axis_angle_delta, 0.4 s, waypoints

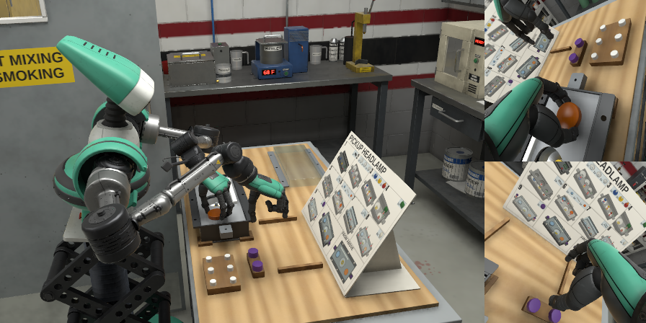R 456 -316 145, 1 0 -100, 100 0 1, 46, tips 15 5 125, 15 89 126, 6 44 75, -10 40 66, -21 39 60. L 329 -158 83, 4 1 -100, -71 70 -2, 43, tips 15 -16 124, 24 -75 125, 6 -75 125, -10 -43 56, -22 -42 51. Base. Camera 226 -1377 773, 14 91 -40, 99 -17 -3

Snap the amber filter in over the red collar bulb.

right position: 0.0 0.0 0.0; rotation: 0.79 0.62 0.00 0.3; gripper: 4.7; thumb: 0.0 0.0 0.0; index: 0.0 0.0 0.0; middle: 0.0 0.0 0.0; ring: 0.0 0.0 0.0; little: 0.0 0.0 -0.1
left position: 0.0 0.0 -0.1; rotation: 0.04 1.00 0.01 0.9; gripper: 2.9; thumb: 0.0 -0.5 0.0; index: 0.0 0.2 0.0; middle: 0.0 0.2 0.0; ring: 0.0 0.0 0.0; little: 0.0 0.0 0.0
base: 0.0 0.0 0.0
